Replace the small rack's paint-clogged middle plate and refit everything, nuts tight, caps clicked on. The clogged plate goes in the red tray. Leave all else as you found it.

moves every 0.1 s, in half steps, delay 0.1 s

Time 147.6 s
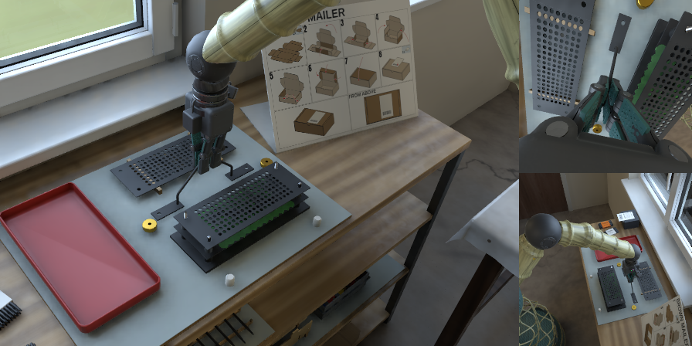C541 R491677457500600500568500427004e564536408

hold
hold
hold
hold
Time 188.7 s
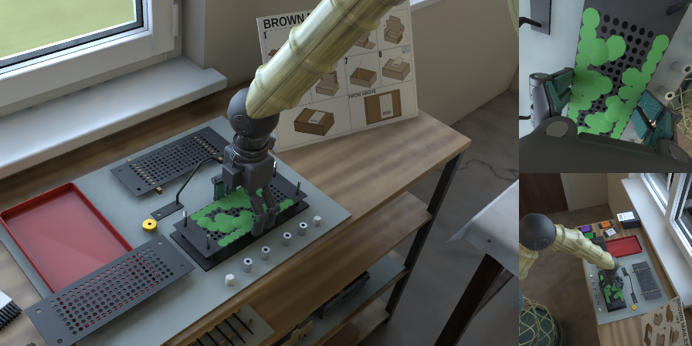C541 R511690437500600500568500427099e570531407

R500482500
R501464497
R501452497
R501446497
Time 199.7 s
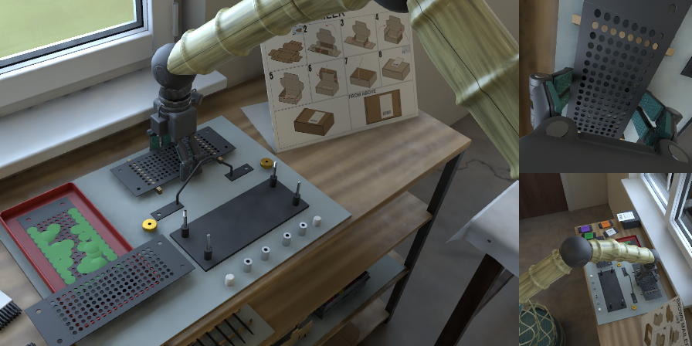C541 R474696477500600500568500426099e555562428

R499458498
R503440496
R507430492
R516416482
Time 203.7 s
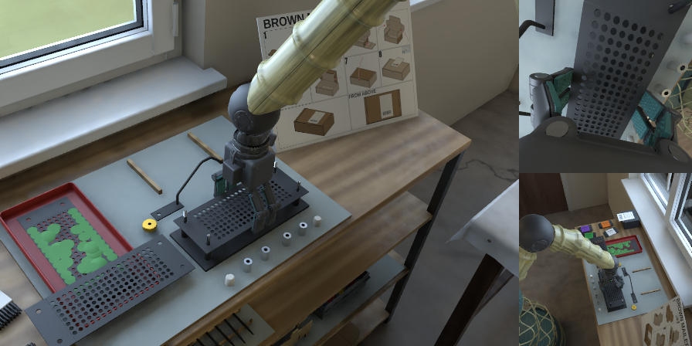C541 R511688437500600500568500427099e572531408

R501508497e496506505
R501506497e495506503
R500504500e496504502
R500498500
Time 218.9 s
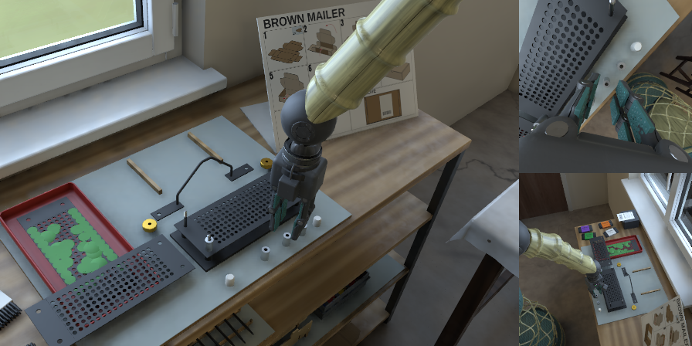C541 R532681424500600500590500457030e591520404

hold
R498514501
R499530503
R499540503
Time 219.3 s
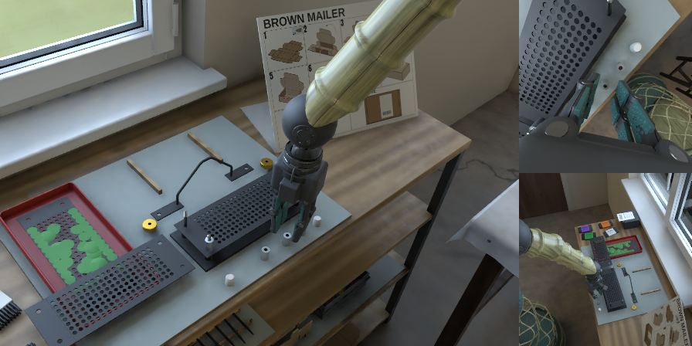C541 R532683424500600500590500457030e589520404

R500540500
R500528500
R500514500
R500504500
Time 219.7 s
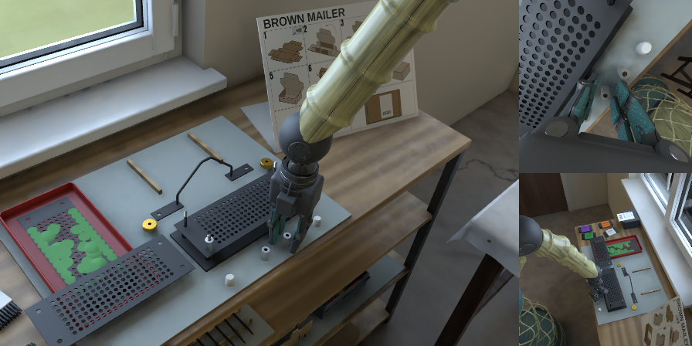C541 R532691424500600500590500457030e582525406

hold
R499500498
hold
R500500500500500500477
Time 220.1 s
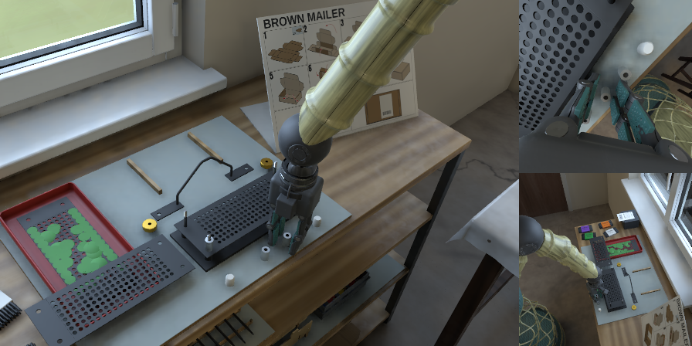C541 R532692424500600500590500457030e582525406

hold
hold
hold
R499498498500500500497
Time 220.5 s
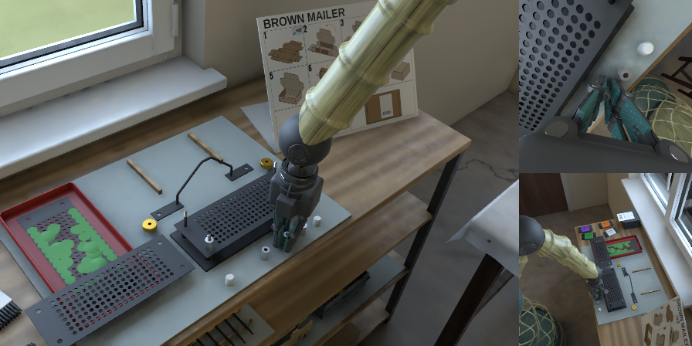C541 R532692424500600500590500457009e582525406

hold
R500500500500500500497
hold
hold
R499488498e514494504
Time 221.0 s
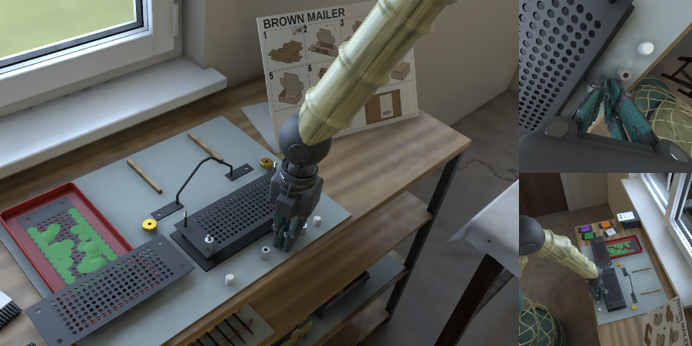C541 R532692424500600500590500457009e582525406

R500474500
R501460506
R498452517
R493446545
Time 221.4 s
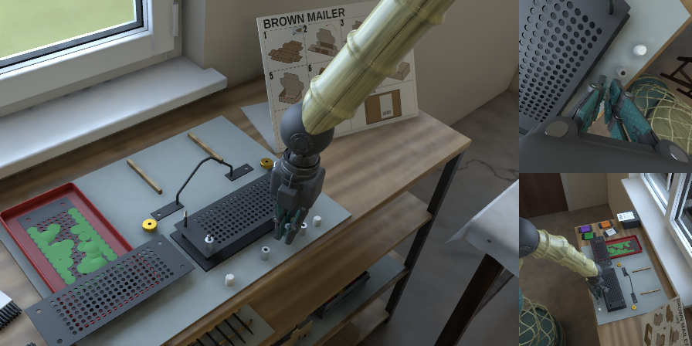C541 R532685425500600500590500457009e586523406

R487444573
R486454592e547508545
R485468602
R485482602
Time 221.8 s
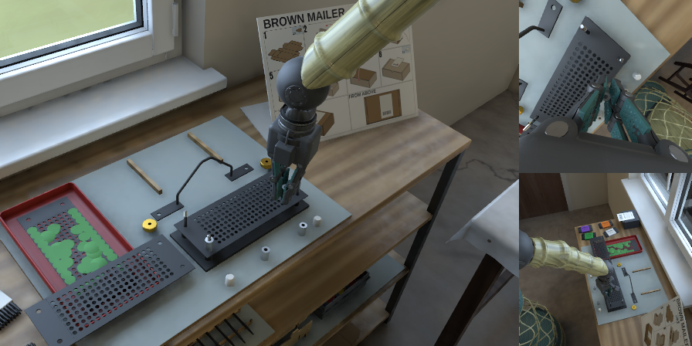C541 R529674442500600500590500457009e597521411

R484488593
R486492571
R491496550
R495500525
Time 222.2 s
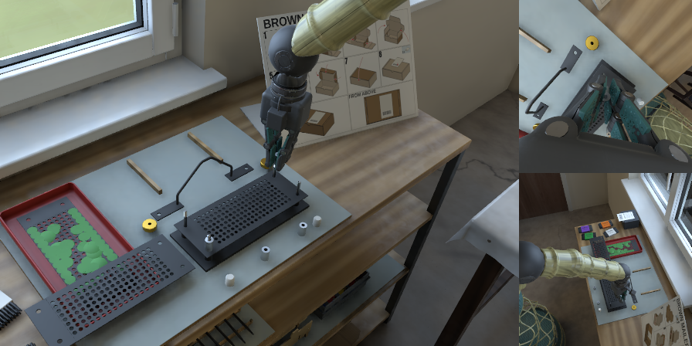C541 R526672461500600500590499456009e600526421

R499500507
hold
hold
hold
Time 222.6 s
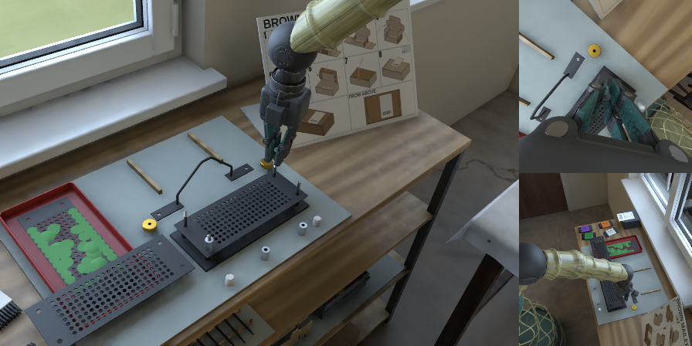C541 R526672463500600500590500456009e600528423

hold
R499500498
R499506498
R498510501e501508511
R498510501e501508511
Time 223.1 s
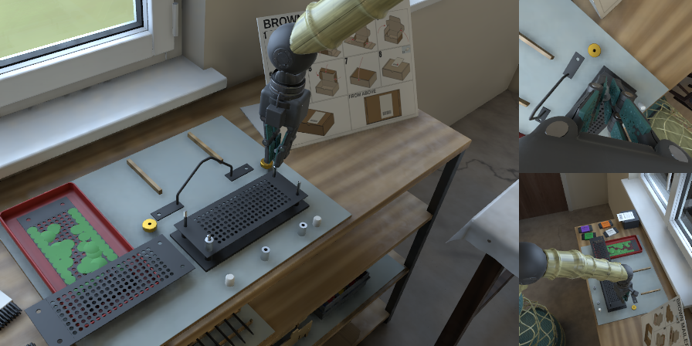C541 R526673463500600500590500456009e599528423

R500510500e498506505
R499498498
R500498500
hold
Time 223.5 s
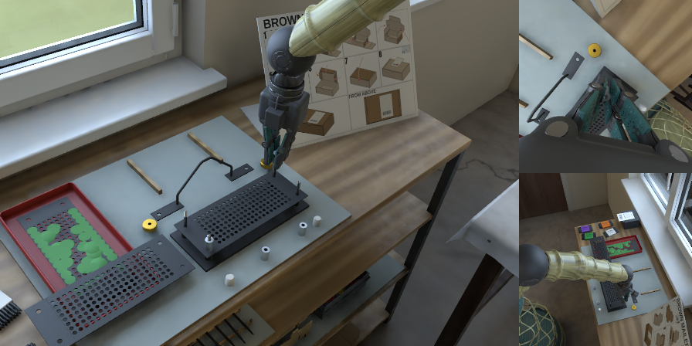C541 R526674463500600500590500457009e599529424

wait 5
R501500502
hold
R497502499
R496502497
R498502496
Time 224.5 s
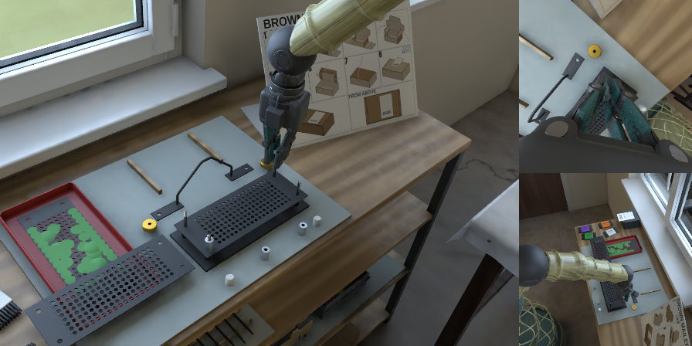C541 R526674463500600500590500456009e600529424

R501500497
R504500498
R503502501
R498508501
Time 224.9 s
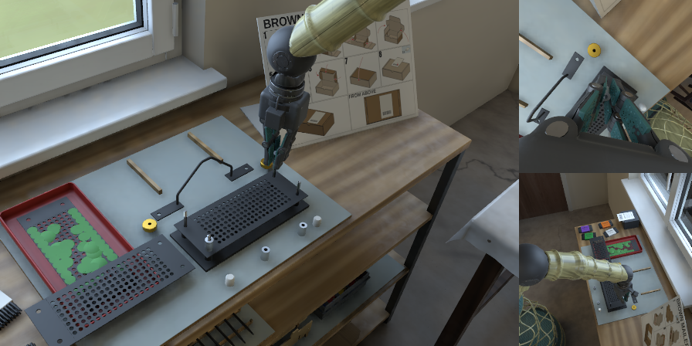C541 R526674463500600500590500456009e600529424

R498510501
R498510501
R499508498
R499510498
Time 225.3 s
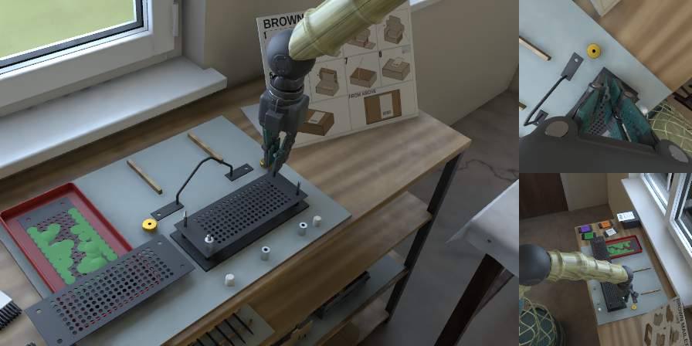C541 R526676463500600500590500456009e598530424

R500510500
R500510500
R500514500
R500520500
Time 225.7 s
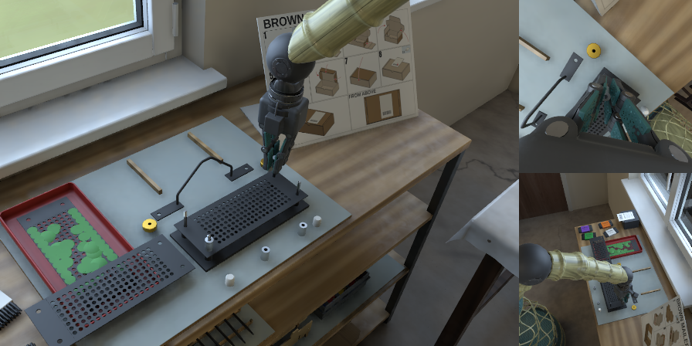C541 R526677463500600500590500457009e597530425

R500502500
hold
hold
hold
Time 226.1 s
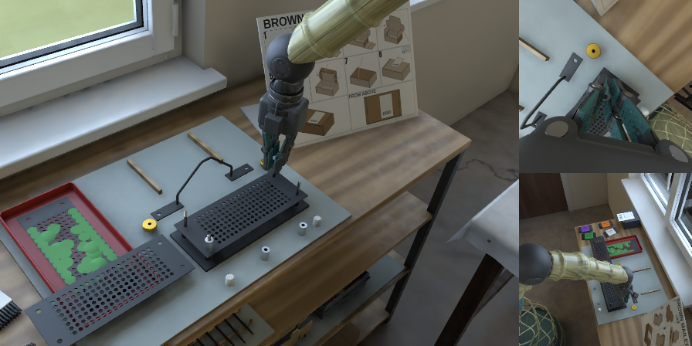C541 R526678463500600500590500456009e597530425

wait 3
R501500502
hold
R498500501
hold
R496500497
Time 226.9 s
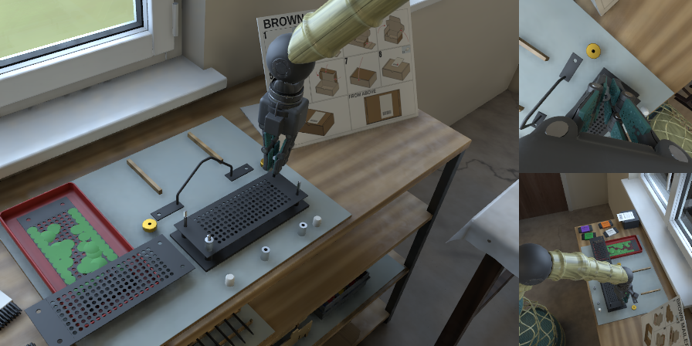C541 R526678463500600500590500456009e597530425

hold
R501500497
R502502499
R500506500
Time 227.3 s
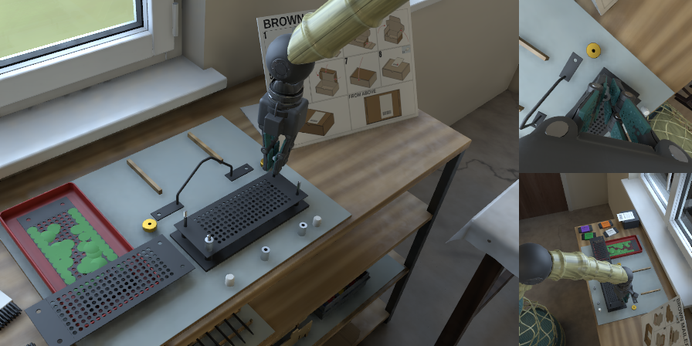C541 R526678463500600500590500456009e597530424

R498508501
R498510501
R500510500
R500510500
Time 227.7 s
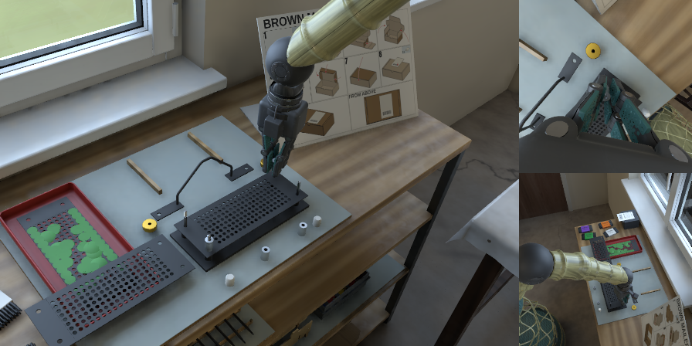C541 R526680463500600500590500456009e596531425

R500510500
R500510500
R500508500
R499508498
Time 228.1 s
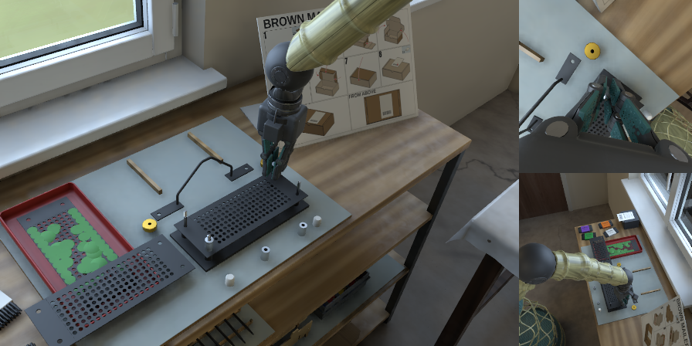C541 R526682463500600500590500456009e595532426

R499508498
hold
R500502500
hold
